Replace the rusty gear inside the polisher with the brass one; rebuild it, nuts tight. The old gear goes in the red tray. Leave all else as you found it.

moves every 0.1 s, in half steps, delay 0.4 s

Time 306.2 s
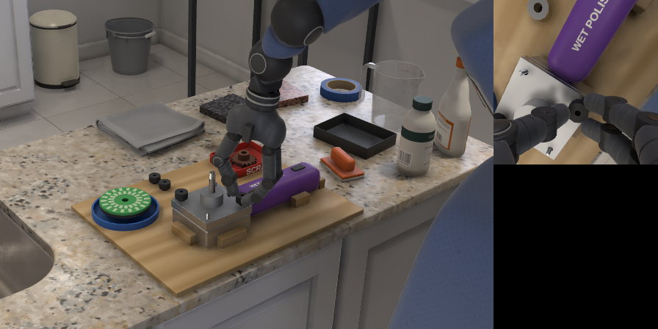C529 R508698585486599501588513454012t500482677i515518680m485517679e614569623

R506502497484600500500e502522516
R506502497484602500500
R505502497484600500500t500503499i500496498e500522514
R505504495486600500500m500496498
R505502495486600500500t500503500
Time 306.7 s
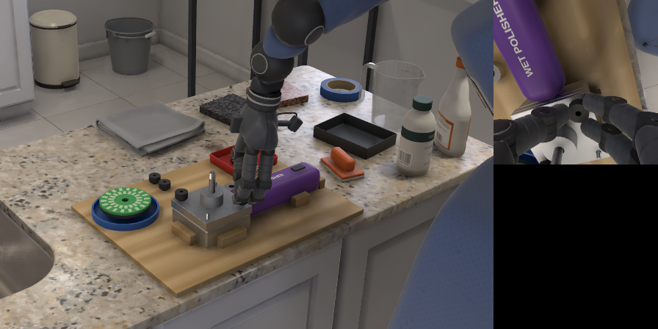C529 R508698586485599501520504402012t500483676i515517679m485517679e615574627

R503502494484600500500i500495498m500495498e500522514
R503502494484600500500
R503500494486600500500m500494498
R503500494486602500500e498520514
R501500494486602500500i500494498m500493498
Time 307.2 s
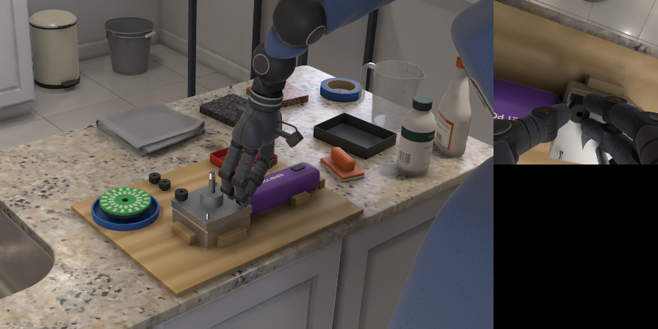C529 R509698586486599501436492424011t500483676i515517678m485517679e615578630

R501500494486600500500e500518512
R501502494484600500500
R501500494486594500500m500493498e502518512
R503488496492560501500i500494498
R505478497498518500500t500504498m500492497
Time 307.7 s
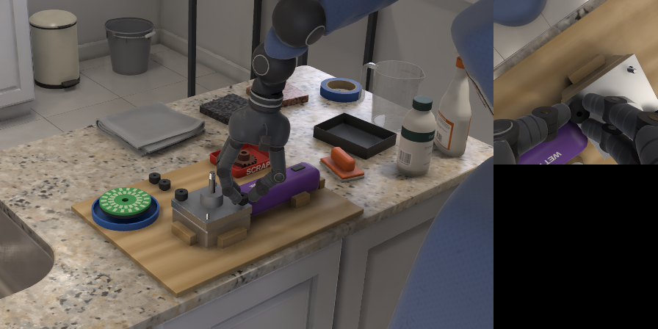C529 R510698585486599502401486495012t500483677i515517678m485517678e614582633

R506480497506466501500
R504488499510424499500t500501499m500496499e509486493
R500494498514404498500t500498501i500501501m500501501e505484493
R498496500514400498500t500497501i500504502m500505502e503486492
R498500500514402500500
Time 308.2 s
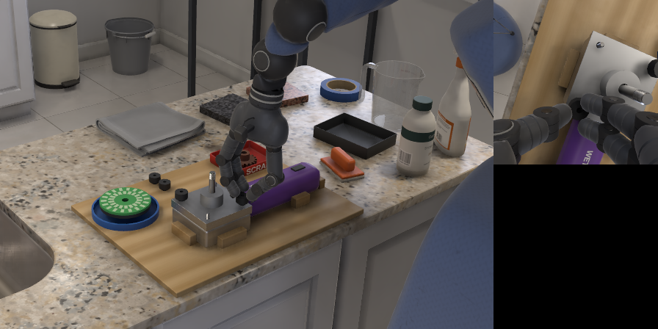C529 R510696585486599501417488554007t500484677i515515678m485513677e615584634

R500498500514402500500e507488493
R500498500514400500500
R498496498514400500500i500501500e501486490
R498498498514402500500
R496496497516402500500m500501500e499486490
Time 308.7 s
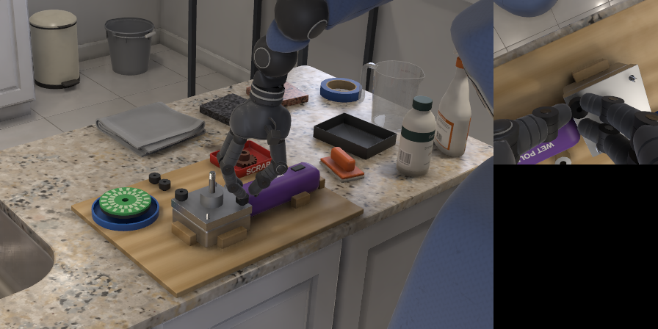C529 R510695585486599501404487477007t500484676i515514678m485514678e616580632

R496498497516400500500
R496496497514400498500e500486488
R498498498514402498500
R496496497514402500500e502484488
R499498496514400500500
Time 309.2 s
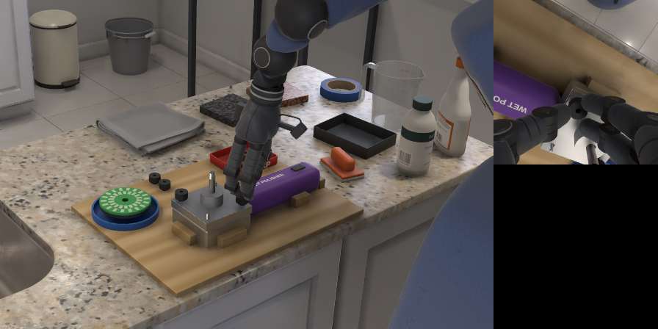C529 R510695586486599501458495409009t500483676i515515678m485515678e617576629

R499496496516402500500
R499498496516402500500e500486488
R497498495514400500500
R499498494514400500500e500484488
R499498494514402500500
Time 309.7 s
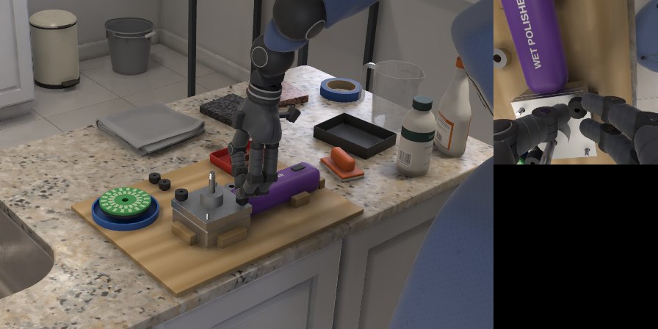C529 R509695586486599501553508415010t500483676i515516678m485516678e616571625

R501496494514402500500e500484486
R499496494514400500500
R501498494514400500500e500484484
R501498494514402500500
R501496494516402500500
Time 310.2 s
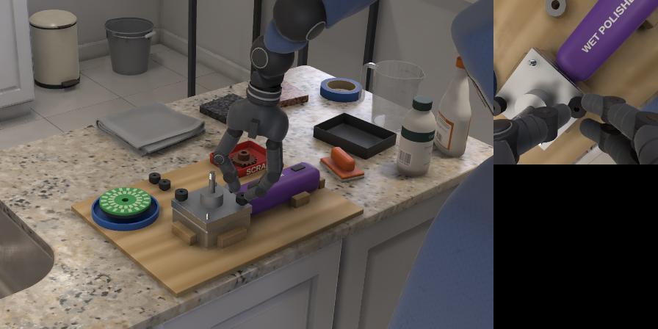C529 R509695585486599501598514489010t500483676i515516678m485516678e616567621

R503498496516402500500e500486486
R503500496514400498500
R501498496514402498500e500484484
R501498496514400500500
R503496496514400500500e504484484
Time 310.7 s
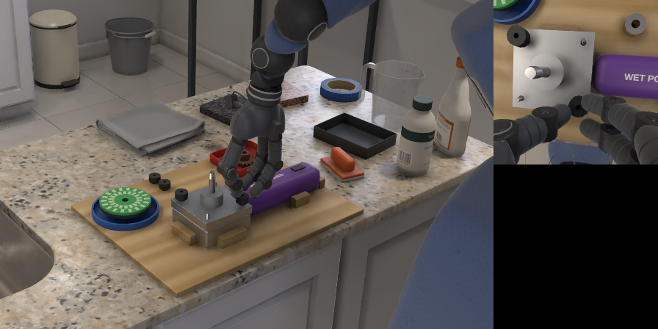C529 R509695585486599501569509572010t500483676i515516678m485516678e615562617

R504498499514402500500
R502498498514402500500e500484484
R502498498514400500500
R500498498512418500500
R500498498506458499500
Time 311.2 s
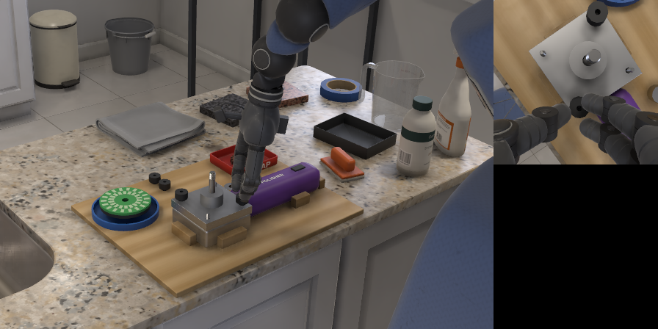C529 R510695584486599501487497599010t500483676i515516678m485516678e615557612

R500498498502488500500
hold
hold
R499510496
R497520495500506498500
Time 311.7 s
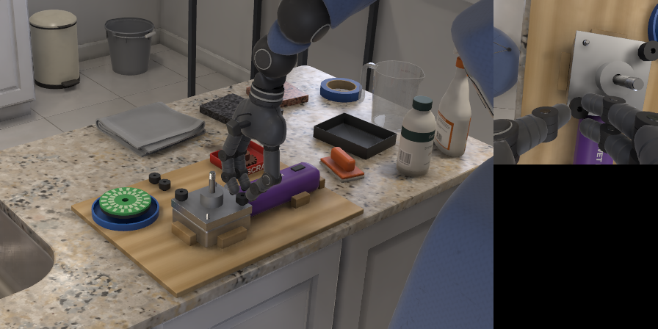C529 R510695585486599501431490571010t500483676i515516678m485516678e615554608

R495518495496540499500e483514510
R497514495490576499500e488518516
R499512496486596500500i500503503e493526525
R500512498484600500500i500505504e494528527
R500512498484600500500m500499500e495526525
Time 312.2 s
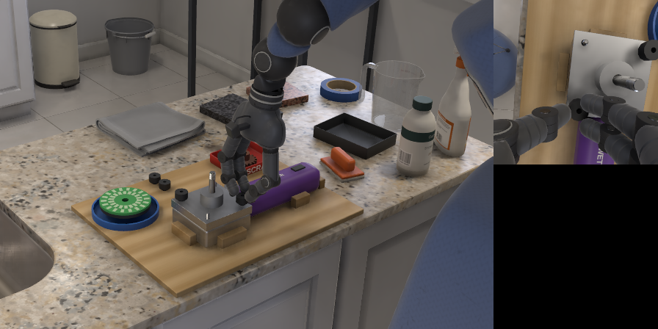C529 R509696585486599501434489574009t500483676i515514676m485516678e614555609

R503512496484600498500i500509505e493526525
R503512496484600498500i500511506e493528525
R503512496484602498500i500512506e495528525
R503512496484602498500i500514507m500498500e495528525
R501512496484600500500i500516508e495528525
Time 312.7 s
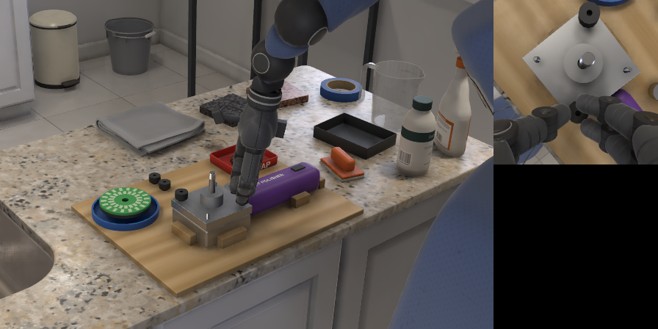C529 R508697585485599502512500599007t500483677i515509675m485516678e614558613

R503512496484600500500i500517508e495528525
R501512496484600500500i500519509m500498500e495530525
R501514496482600500500i500521508e495532525
R501514496482600500500i500523509m500497499e496532526
R503514496484600500500i500524509e496532526
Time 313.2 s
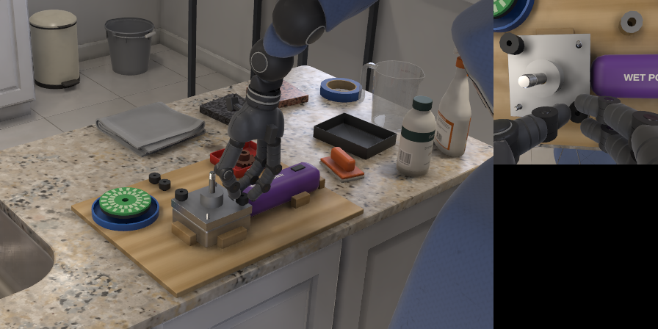C529 R508696585485599502585512552007t500483677i515508675m485517678e614563617

R503516496484600500500i500526510e496532526
R501516496484600500500i500528510e498532526
R501516496482600500500i500530510e498534526
R503518496484600502500i500531510e500534526
R501518496484602502500i500533510e500532526
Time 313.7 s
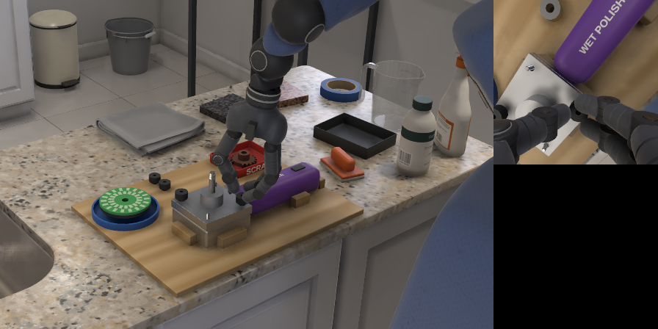C529 R508696586486599502595514473006t500483677i515508675m485516678e614567622

R501518494484602502500i500534510e500532526
R501520496484600502500i500535510e500536526
R503522496486600502500i500533509m500501500e501534524
R505522497486600502500i500532509e501532522
R505522495486600500500e497530522
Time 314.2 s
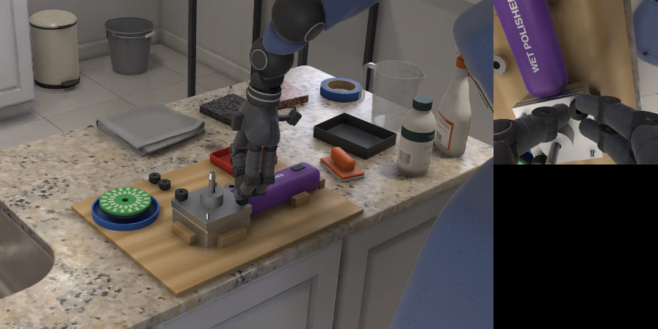C529 R509696586487599502530506405007t500483677i515510676m485515678e615572625

R503522494486602500500e493530519
R501522492488600500500e492528517
R501520492488600500500i500519505e492528517
R503502492488600500500i500483496e500520514
R503500492486600500500i500475493e500520514
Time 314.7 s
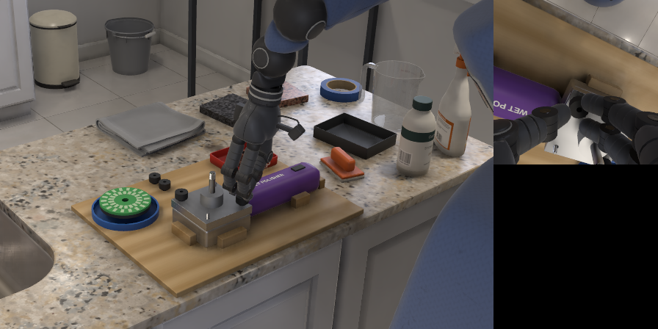C529 R509696586486599501452494413009t500483677i515515677m485515678e616577629

R503500492486600500500i500478494e500520514
R501500492486600500500t500502500e500518514
R501500494486600500500e498520512
R501492494488582500500i500496498m500497499
R503480494494544501500t500502499i500495498m500496499
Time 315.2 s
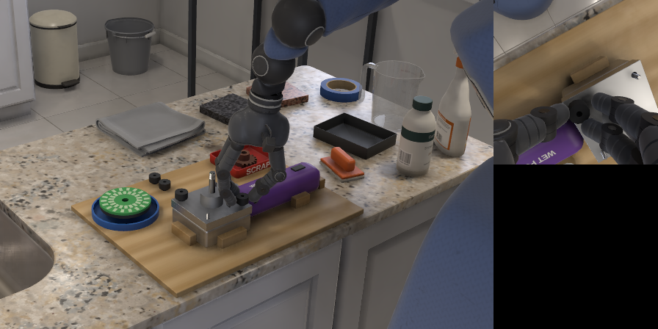C529 R509699585486599501402487484018t500482677i515527682m485517678e614582632

R505476497500496500500t500503499
R505482497508446499500e511484493
R500492498512414500500t500500499i500499500m500500501e505484491
R498498500514402500500t500499500i500501500m500501500e505486493
R500500500514400498500
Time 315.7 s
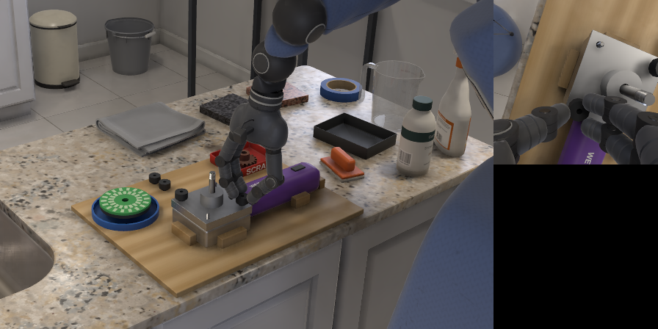C529 R510697585486599501417488555012t500482677i515517678m485517678e615585634

R500498500514400498500
R500498500514402500500e505488493
R498498500514402500500
R498496498516402500500e503486490
R498498498514402500500
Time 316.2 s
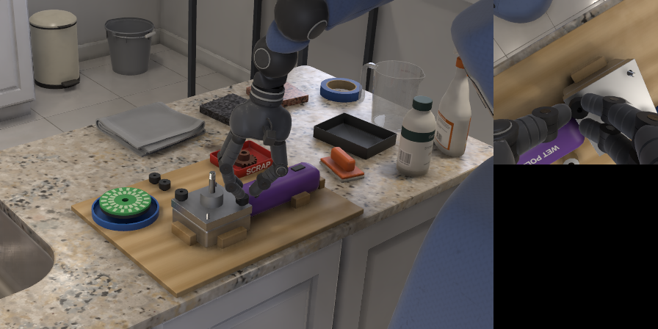C529 R510695585487599501403487478009t500483676i515515678m485515678e616580632

R498498500514400500500e503488490
R498498500514400500500
R496496497514402500500e498486488
R497496495514402498500
R497496495516400500500e498484488
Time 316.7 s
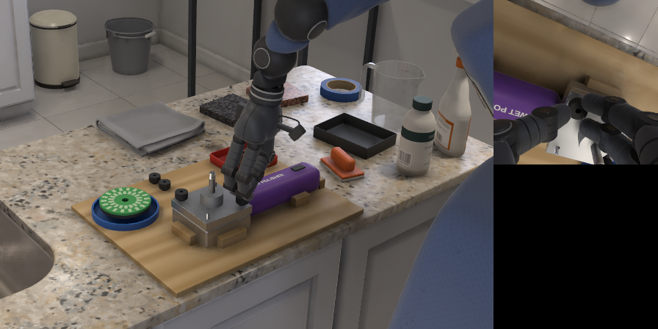C529 R510695586486599501449494414009t500483676i515515678m485515678e616577629

R497498495516402500500
R499498496514402500500e500486488
R499498496514400498500
R499498496514402500500e500486488
R499498494514402500500
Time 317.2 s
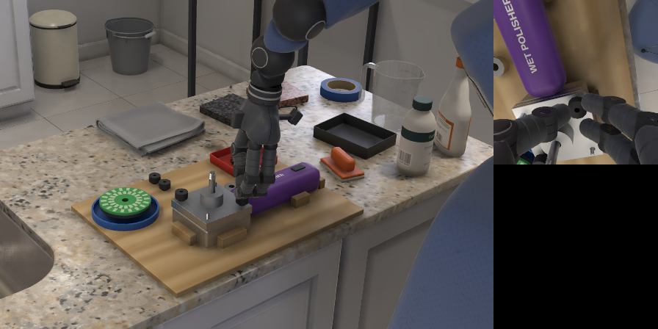C529 R509695586486599501543507410009t500483676i515515678m485515678e616572626

R499498494514400500500e500486488
R499498494514402500500
R499496494514402500500e500486486
R503498494514402498500
R503498494514400500500e502484484
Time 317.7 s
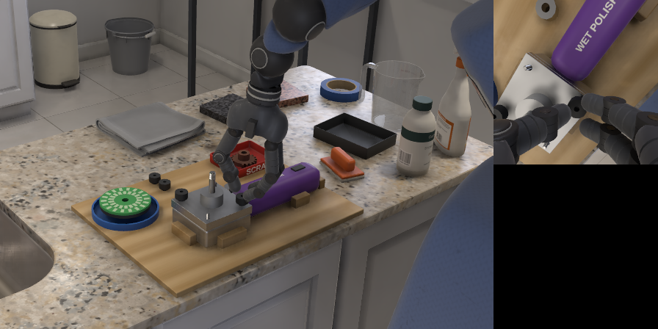C529 R509695585486599501597514479009t500483676i515515678m485515678e615567622

R501498494514400500500
R503498496514402500500
R501498496514402500500e500486486
R503498496514402500500
R503498496514400500500
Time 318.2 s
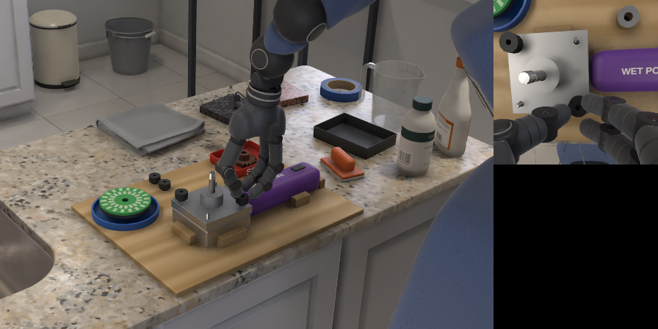C529 R509695585486599501582511556009t500483676i515515678m485515678e615563617

R502498498514400500500e500486486
R502498498514400500500
R500496498516402500500
R502498498514406500500e500488484
R502498498510434499500
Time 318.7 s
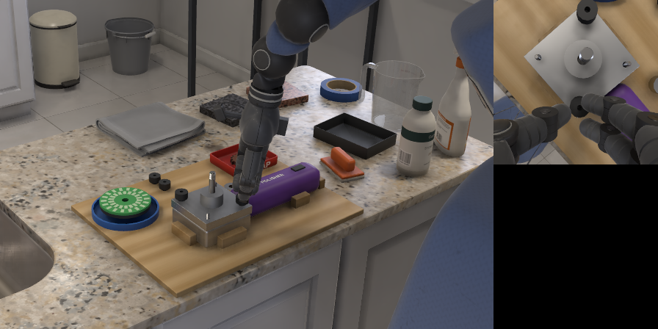C529 R509695584486599501507500600009t500483676i515515678m485515678e615558613

R501498496504470499500
hold
hold
R498510500
R496520499500508500500
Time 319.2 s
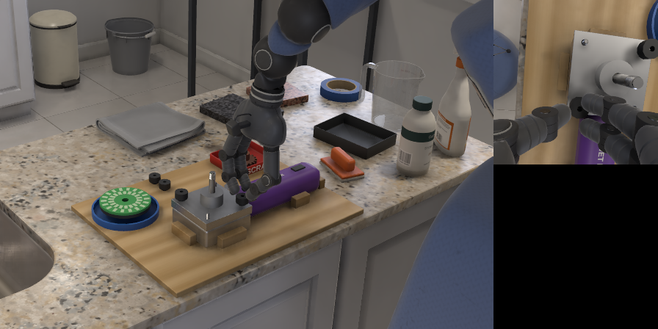C529 R510695584486599501431489572009t500483676i515515678m485515678e615554608

R496518497496540501500
R499514496490576501500i500502502e493522523
R499512496486596500500t500503499i500503502m500498500e493524523
R501512496484600498500t500505498i500502502m500497499e493526523
R501512496484600498500e495528525
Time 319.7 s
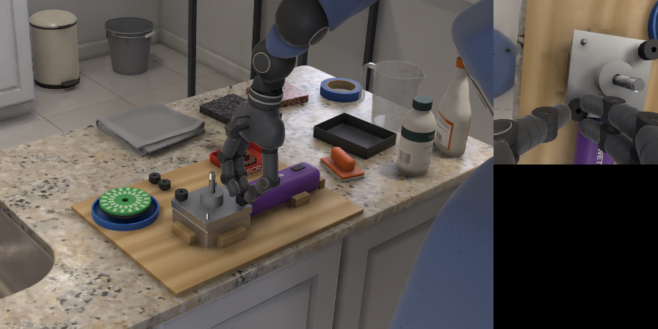C529 R509697585486599501434490575008t500483676i515513675m485515678e614555609

R500510498484602498500e495526525
R501510496484602500500e493526525
R501510496484600500500e495526525
R501510496484600500500e495528524
R501510496484600498500e495528524
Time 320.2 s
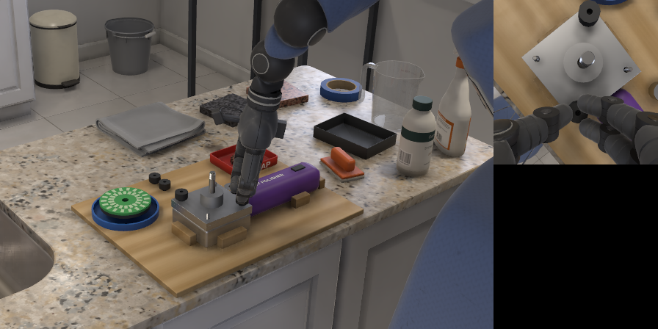C529 R508697585485599502503499600005t500485676i515511674m485515678e614559613

R501510496484600498500t500501500e495528524
R499510496484600500500e495528524
R501510496486602500500e496528526
R501510496486602500500m500497499e496530526
R498510498484600500500e499530524
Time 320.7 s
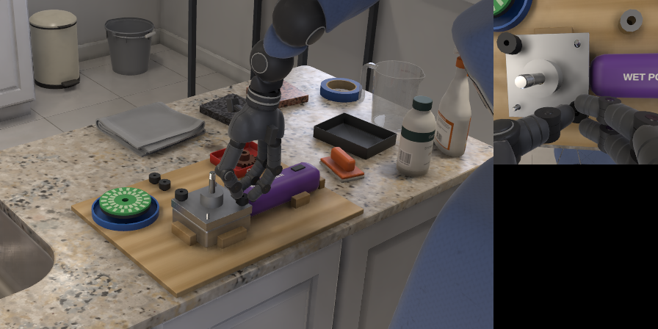C529 R508697585486599502585511552001t500487675i515508673m485515677e614563618

R498510498484600502500e501528524
R500510498484600502500e501528524
R500510498484600500500i500508505e499528522
R500510498484602500500e499530522
R500512498486602500500t500499500e501530522
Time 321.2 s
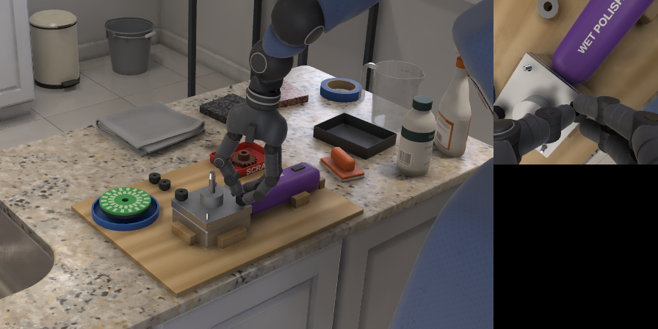C529 R508697586486599502593514465000t500488675i515506672m485515678e614568622

R502512498486600502500t500498501m500498500e501528520
R502512498486600502500i500511506e503528521
R505512497486600500500e501528522
R505512497484600500500e499528520
R503512496484600500500t500497501m500501500e499526520
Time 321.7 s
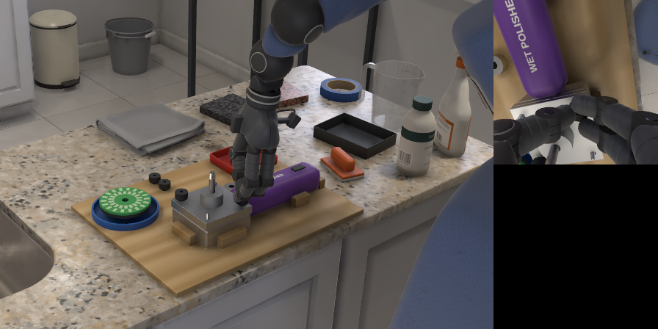C529 R509697586486599502529506405000t500488674i515504671m485514677e614573626

R503512494486602502500e499528520
R503512494486602502500i500512506e500528518
R503512494486602500500e500526518
R501512494486600500500t500499501i500511506m500498500e498526518
R499512494486600500500t500502500i500509505m500497499e498526518
